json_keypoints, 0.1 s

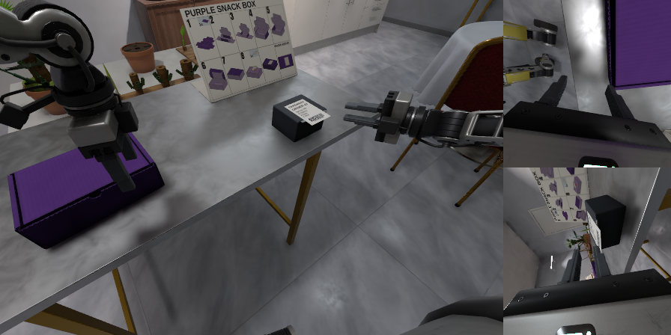R 521 -406 118, 77 62 -18, -14 -11 -98, 23. L 439 110 148, -5 0 -100, 100 3 -5, 72. Base. Camera 116 -23 437, 66 -20 -73, -28 -96 0
{"right": {"points": [429.4, -480.3, 138.7, 524.4, -403.9, 138.9, 518.5, -408.7, 96.3]}, "left": {"points": [445.0, 110.1, 268.0, 484.8, 111.3, 145.8, 393.1, 108.3, 150.5]}, "base": [0.0, 0.0, 0.000]}

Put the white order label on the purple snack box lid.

{"right": {"points": [447.0, -466.7, 108.8, 542.5, -390.0, 112.0, 535.6, -395.5, 63.2]}, "left": {"points": [445.8, 110.1, 267.5, 485.4, 111.3, 145.3, 393.7, 108.3, 150.0]}, "base": [0.2, 0.1, 0.001]}
